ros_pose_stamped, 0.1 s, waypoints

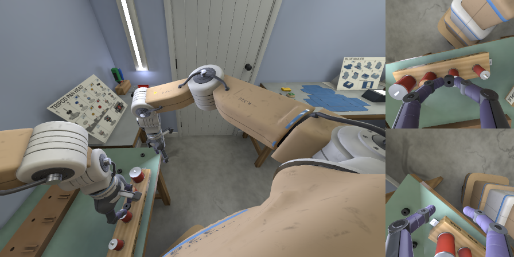R 462 -142 89, 0 0 -100, -100 -9 0, 50, tips 0 -34 146, 0 32 146. L 317 45 141, 0 1 -100, -71 70 1, 15, tips 0 15 146, 0 -17 146. Base. Camera 85 -50 611, 58 -44 -69, -60 -80 0
right_pose: {position: {x: 0.4617, y: -0.1423, z: 0.0887}, orientation: {x: -0.739, y: 0.674, z: 0.000, w: 0.000}}
right_gripper: {position: 0.0499}
right_thumb: {thumb_x: 0.0000, thumb_y: -0.0340, thumb_z: 0.1461}
right_index: {index_x: 0.0000, index_y: 0.0325, index_z: 0.1461}
left_pose: {position: {x: 0.3173, y: 0.0451, z: 0.1409}, orientation: {x: -0.386, y: 0.923, z: 0.005, w: 0.002}}
left_gripper: {position: 0.0154}
left_thumb: {thumb_x: 0.0000, thumb_y: 0.0152, thumb_z: 0.1459}
left_index: {index_x: 0.0000, index_y: -0.0168, index_z: 0.1464}
base: {forward: 0.0000, left: 0.0000, turn_left: 0.000}

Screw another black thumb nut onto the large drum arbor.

right_pose: {position: {x: 0.4611, y: -0.1420, z: 0.0890}, orientation: {x: -0.742, y: 0.671, z: -0.001, w: -0.001}}
right_gripper: {position: 0.0514}
right_thumb: {thumb_x: 0.0000, thumb_y: -0.0345, thumb_z: 0.1461}
right_index: {index_x: 0.0000, index_y: 0.0326, index_z: 0.1461}
left_pose: {position: {x: 0.3169, y: 0.0464, z: 0.1401}, orientation: {x: -0.385, y: 0.923, z: 0.005, w: 0.006}}
left_gripper: {position: 0.0016}
left_thumb: {thumb_x: 0.0000, thumb_y: 0.0066, thumb_z: 0.1423}
left_index: {index_x: 0.0000, index_y: -0.0041, index_z: 0.1417}
base: {forward: -0.0002, left: 0.0003, turn_left: -0.001}
